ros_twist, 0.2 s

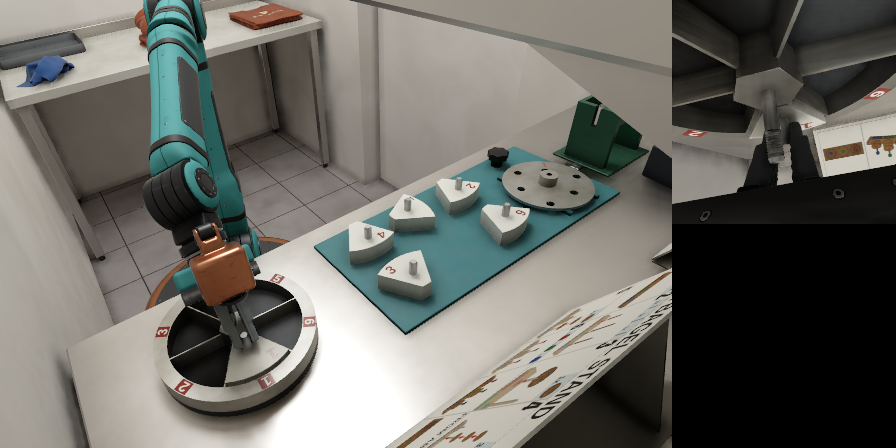R 555 -189 68, 69 -9 -72, 13 99 0, 13. Camera 982 -316 583, -64 46 -61, 63 77 -7

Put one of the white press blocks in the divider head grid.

twist: {linear: {x: 0.000, y: 0.001, z: -0.002}, angular: {x: 0.00, y: 0.00, z: 0.00}}
gripper: {position: 0.034}
